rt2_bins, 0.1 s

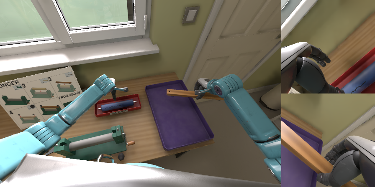R 511 -253 967, 0 0 -100, 100 0 0, 26, tips 15 24 124, 21 65 125, 4 66 125. L 512 211 913, 0 1 -100, -95 -31 0, 71, tips 16 -4 125, 21 -89 125, 4 -90 125. Base. Head 6 54. Camera 102 8 1495, 58 6 -81, 11 -99 0

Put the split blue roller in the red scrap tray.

0 128 128 128 128 128 128 223 128 128 128 128 128 128 128 128 128 128 128 128 128 128 128 66 128 128 128 128 128 128 128 128 128 127 129 129 128 128
